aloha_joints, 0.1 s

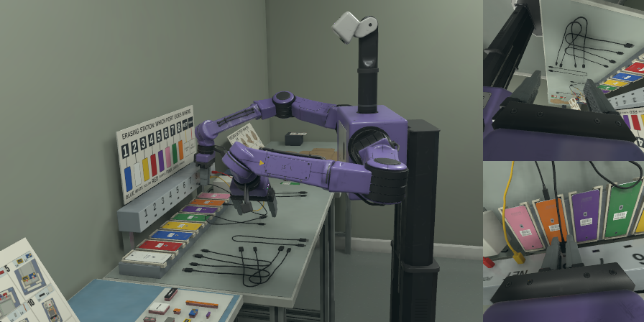R joints 108 34 55 66 -46 -82 62, 645 -281 145, 10 -2 -99, 21 98 0, 15. L joints 153 89 34 110 -17 -109 -45, 398 330 241, -12 -56 -82, 98 -21 0, 84. Torso joints 835. Base. Camera 316 1574 691, 9 -97 -24, -100 -8 -5
[2.664, 1.558, 0.587, 1.921, -0.303, -1.908, -0.782, 0.89, 1.880, 0.589, 0.960, 1.158, -0.804, -1.437, 1.075, 0.16, 0.835, 0.000, 0.000, 0.000]

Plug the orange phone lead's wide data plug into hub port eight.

[2.660, 1.548, 0.584, 1.915, -0.301, -1.900, -0.791, 0.89, 1.849, 0.551, 0.971, 1.069, -0.781, -1.451, 1.036, 0.00, 0.835, 0.000, 0.000, 0.000]
